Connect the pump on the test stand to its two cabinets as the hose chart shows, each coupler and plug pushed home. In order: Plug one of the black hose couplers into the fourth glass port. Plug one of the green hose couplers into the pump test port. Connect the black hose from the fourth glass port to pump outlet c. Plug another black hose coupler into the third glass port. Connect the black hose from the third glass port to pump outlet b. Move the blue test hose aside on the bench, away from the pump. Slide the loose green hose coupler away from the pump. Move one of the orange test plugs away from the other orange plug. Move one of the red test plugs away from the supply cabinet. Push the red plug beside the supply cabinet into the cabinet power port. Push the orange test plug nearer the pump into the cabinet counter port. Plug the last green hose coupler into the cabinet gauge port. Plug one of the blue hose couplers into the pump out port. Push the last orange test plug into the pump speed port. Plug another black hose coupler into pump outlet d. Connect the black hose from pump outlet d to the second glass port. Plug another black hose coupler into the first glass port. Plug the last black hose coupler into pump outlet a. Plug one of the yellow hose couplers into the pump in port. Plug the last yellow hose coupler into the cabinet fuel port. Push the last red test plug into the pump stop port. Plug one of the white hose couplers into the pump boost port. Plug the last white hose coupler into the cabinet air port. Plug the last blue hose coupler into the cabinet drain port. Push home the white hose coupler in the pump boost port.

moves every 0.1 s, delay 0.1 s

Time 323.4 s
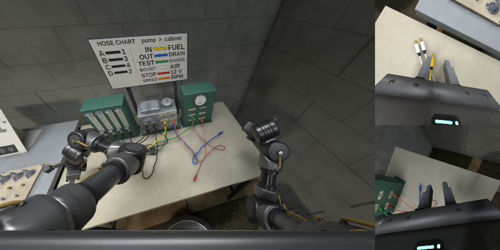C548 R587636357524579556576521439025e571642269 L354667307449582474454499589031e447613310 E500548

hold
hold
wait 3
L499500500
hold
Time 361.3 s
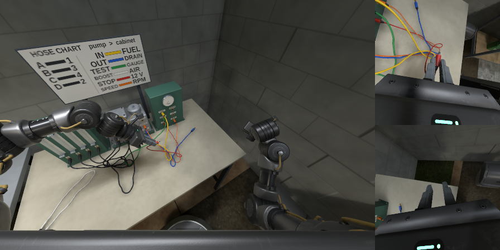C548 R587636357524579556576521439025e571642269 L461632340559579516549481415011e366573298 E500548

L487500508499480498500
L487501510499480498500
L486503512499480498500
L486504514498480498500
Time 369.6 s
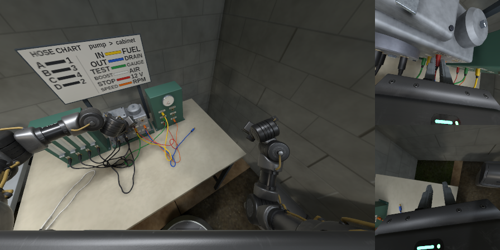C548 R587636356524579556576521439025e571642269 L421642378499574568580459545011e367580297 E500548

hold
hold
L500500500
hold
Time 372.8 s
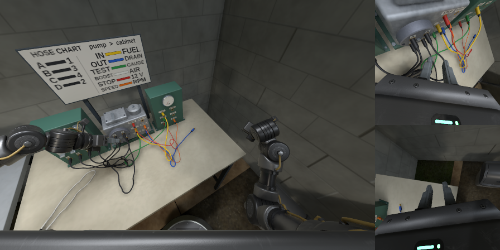C548 R587636357524579556576521439025e572642269 L409637345541576551591467476025e347580259 E500548

L488507480500520501500
L488507480501520501500
L488507480501520502500
L488506480501520502500
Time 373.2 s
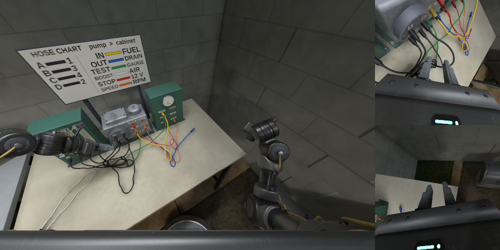C548 R587636357524579556576521439025e572642269 L404640337551577539582470451028e345574255 E500548

L488506480501520502500
L488507479501520502500
L488507479501520502500
L487507479501520501500
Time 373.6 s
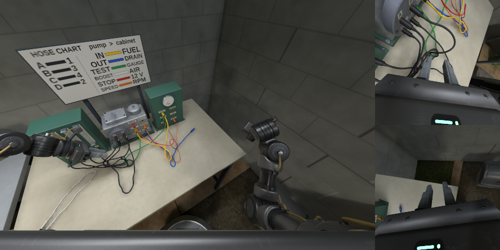C548 R587636357524579556576521439025e572642269 L399642329558578525566473430028e344572253 E500548

L487506479501520501500
L487506480501520501500
L487507480502520502500
L487507479502520502500
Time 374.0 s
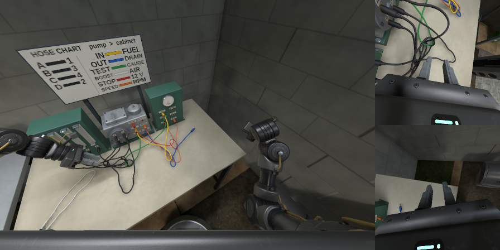C548 R587636357524579556576521439025e572642269 L393645321562578509544476414028e344572255 E500548

L487507479502520501500
L487507479501520501500
L487507479501521501500e503499511
L487507480502520501500e501494512
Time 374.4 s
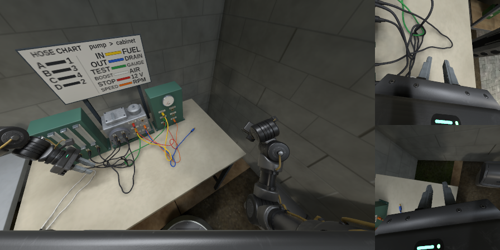C548 R587636357524579556576521439025e572642269 L388648312561579494519479404028e345573258 E500548

L486506480502520500500e501492512
L486506479502520500500e501495512
L485506479502520500500e502495510
L485507480502520500500e502494511
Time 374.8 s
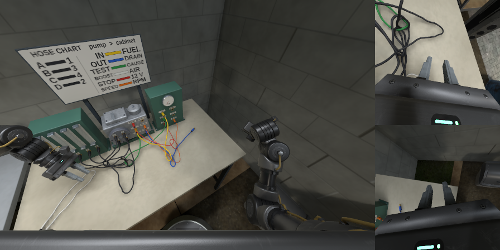C548 R587636357524579556576521439025e572642269 L382650304557580480491482402028e345570262 E500548

L485507480502520500503e502494510
L485507480502520500500e502493509
L486506480502520500500e501492510
L485506480502520500500e501493509
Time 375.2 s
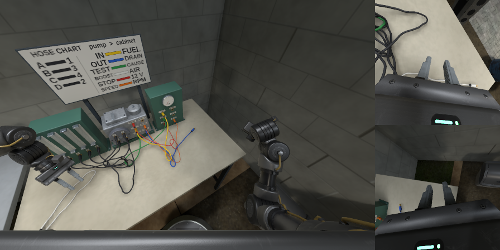C548 R587636357524579556576521439025e572642269 L376653296550580468465485408031e346568266 E500548

L485506480502520500500e501493507
L485507480502520499500e501495507
L485507481502521499500e502495505
L484507481501520499500e502496506
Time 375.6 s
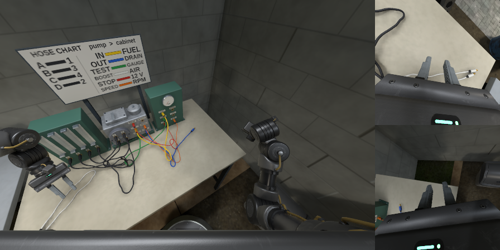C548 R587636357524579556576521439025e572642269 L369656288540581457440488421031e347565268 E500548

L484506480501520499500e501495504
L485506481501520499500e501494503
L485506481502520499500e499494502
L484507481502520499500e499495501
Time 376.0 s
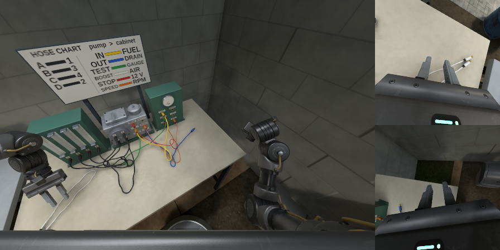C548 R587636357524579556576521439025e572642269 L363659281528581449420490441031e347563270 E500548

L484506481501520499500
L484506481501520498500
L484507481501520498500
L484507481501520498500
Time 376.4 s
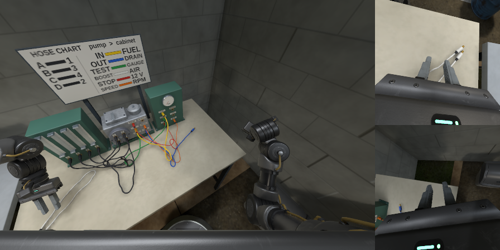C548 R587636357524579556576521439025e571642269 L356661273515582444407494465031e347562270 E500548

L484506482501520498500
L484506482500520498500
L484506482500520498500
L484507482500520498500
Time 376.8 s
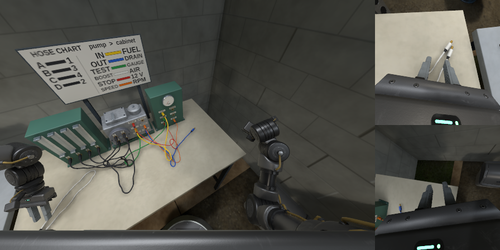C548 R587636357524579556576521439025e571642269 L350664266502582442400497492031e346562267 E500548

L484506482500520498500
L485506484500518499500
L488505487500515499500
L491503491500511499500
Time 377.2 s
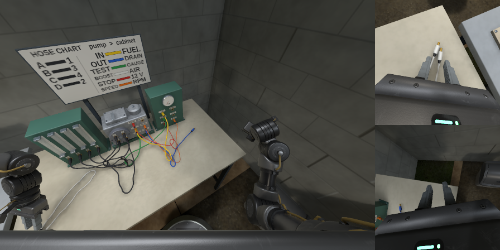C548 R587636357524579556576521439025e572642269 L344667259489582444402499518031e345562263 E500548

L495502494500507499500
L498501497
L499500499500501500500
hold
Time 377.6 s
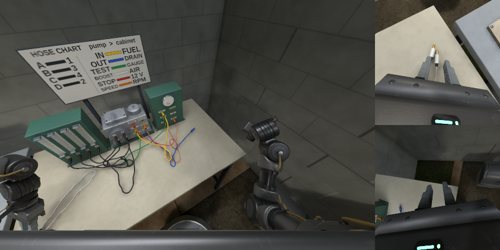C548 R587636357524579556576521439025e571642269 L342668257485582445404500527031e344562261 E500548

L500500500
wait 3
L500503501500497500497
L500508503500494500490
L500514505500491500500
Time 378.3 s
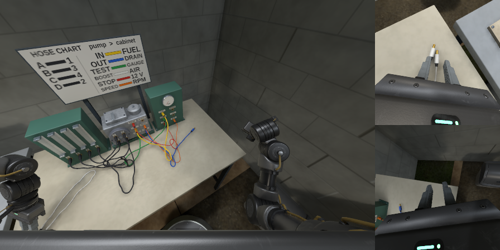C548 R587636357524579556576521439025e571642269 L341668257486582444403500525031e344563261 E500548

L500518506501490500494
L500519505500492500500
L500517502500495500500
L500513501
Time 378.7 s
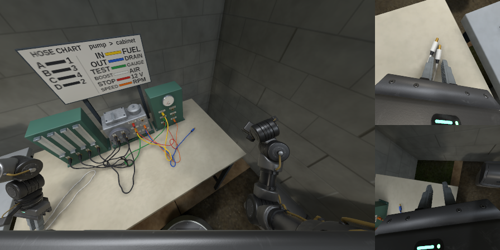C548 R587636357524579556576521439025e572642269 L342675259493582443401500513020e346566266 E500548

L500508500501499500505
L500504498
L501501495500500500503
L500500491
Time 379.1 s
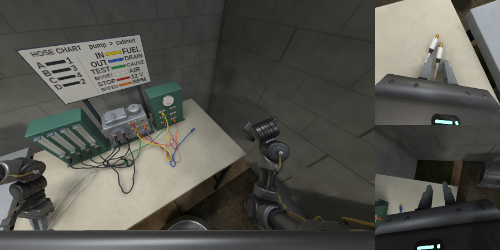C548 R587636357524579556576521439025e571642269 L341679259494582443401500512025e347569268 E500548

L499500489500500500496
L498500490
L499500493
hold
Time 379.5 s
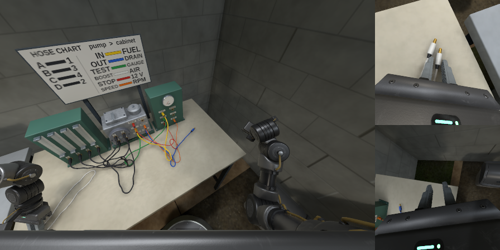C548 R587636357524579556576521439025e572642269 L341679255494582443401500512021e346568266 E500548

hold
hold
L500499500500500500479
hold
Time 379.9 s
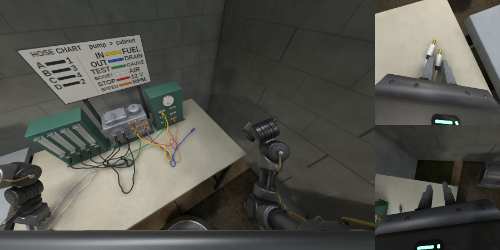C548 R587636357524579556576521439025e571642269 L341679255494582443401500512021e346568265 E500548

hold
hold
L500500500
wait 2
L500496500
L500491501
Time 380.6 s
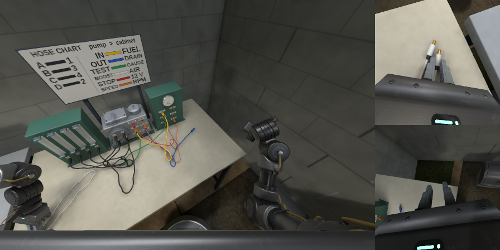C548 R587636357524579556576521439025e571642269 L341678255494582443401500512013e346568265 E500548

L502484504500499500500
L504479506500497500500
L508477508500493500500
L512478510500489500500
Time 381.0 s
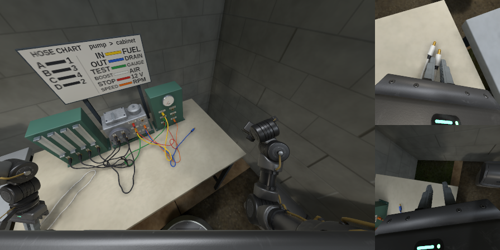C548 R587636357524579556576521439025e572642269 L341673256494582443401500510013e345565263 E500548

L517482512500485500500
L520487513500482500500
L521490513500480500500
L521490513500480500500
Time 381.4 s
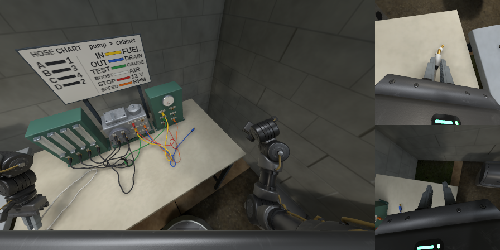C548 R587636357524579556576521439025e572642269 L348666261505583444400500491013e344563261 E500548

L522490514500479500500
L522490514501480500500
L522490514501480500500
L521490514501480500500
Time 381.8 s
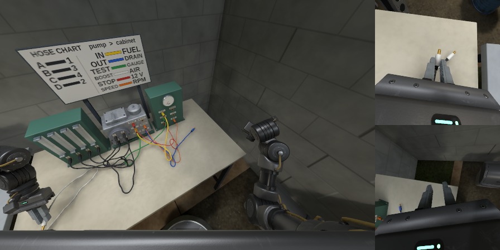C548 R587636357524579556576521439025e572642269 L356662266520583448407500463013e344561260 E500548

L521490515500479500500
L521490515500479500500
L521490515500479500500
L521489515501479500500
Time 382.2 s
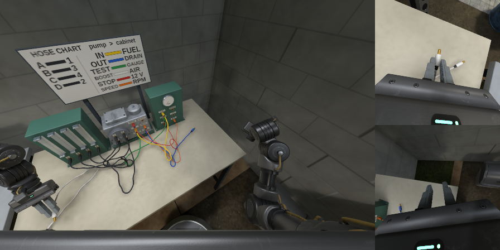C548 R587636357524579556576521439025e572642269 L365658272534583456421499439013e343560256 E500548

L521490515501480500500
L521490515501480500500
L521490517500480500500
L521489520499479500500
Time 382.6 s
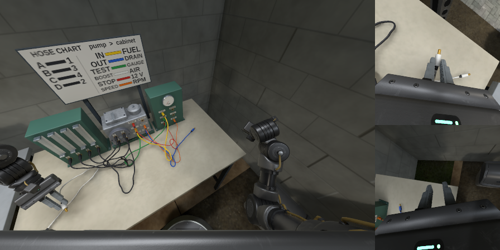C548 R587636357524579556576521439025e572642269 L373654278544584468441500419013e342558251 E500548

L521489523499480500500
L520490526499480500500
L520490528498480499500
L521490528498480499500
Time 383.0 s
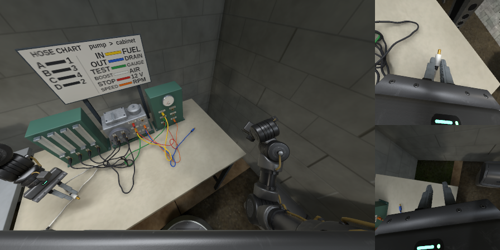C548 R587636357524579556576521439025e572642269 L382649287551583480467498406013e341557248 E500548

L521489529498480499500
L520489529498480499500
L520489529498479499500
L520490528498479499500
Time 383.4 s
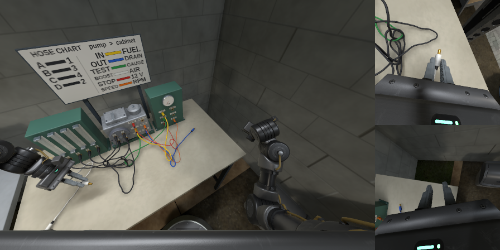C548 R587636357524579556576521439025e572642269 L390645298556582493494495400013e342557249 E500548

L520489529498480499500
L520489529498480498500
L520489529499480498500
L520490529499480498500
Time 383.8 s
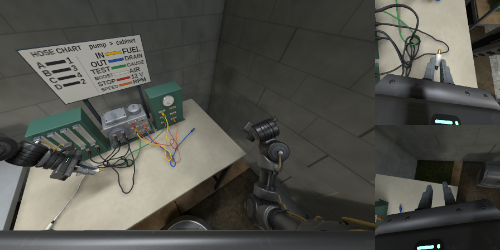C548 R587636357524579556576521439025e572642269 L398641310558581506522492403013e342557251 E500548

L520489529499479498500
L519489528498479498500
L519489529499480498500e502498513
L519490529499480498500e502496516
